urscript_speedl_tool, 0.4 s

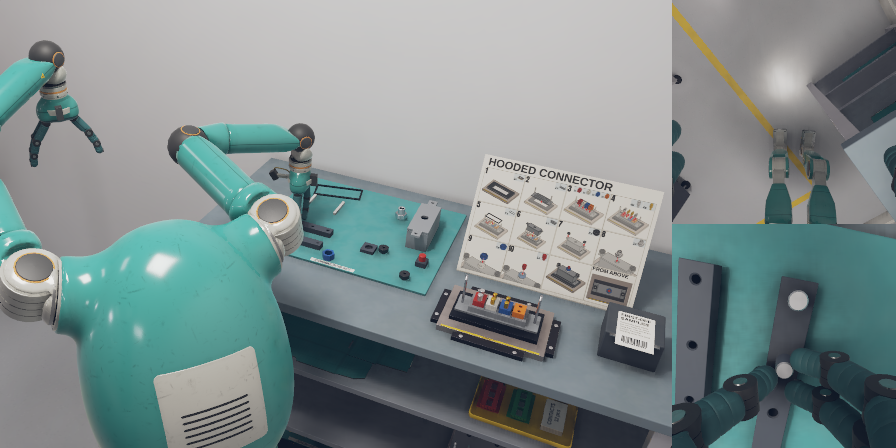R -63 986 1542, 0 100 0, 17 0 98, 6, tips 0 -13 145, 12 12 147, -12 8 147. L -613 758 1429, 0 100 0, 89 0 46, 126, tips 0 75 145, 12 -74 147, -12 -74 147. Base. Camera 1031, 2 55 84, 100 -4 0

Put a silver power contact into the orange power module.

speedl(in_tool([0.000, 0.000, 0.000, 0.00, 0.00, 0.00]), a=5) # right
rq_move(255) # right
set_thumb([0.000, 0.035, -0.014]) # right
set_index([0.000, -0.029, -0.011]) # right
set_middle([0.000, -0.022, -0.010]) # right
speedl(in_tool([0.000, 0.000, 0.000, 0.00, 0.00, 0.00]), a=5) # left
rq_move(0) # left
set_thumb([0.000, 0.000, 0.000]) # left
set_index([0.000, 0.000, 0.000]) # left
set_middle([0.000, 0.000, 0.000]) # left
set_base([0.000, 0.000, 0.000])
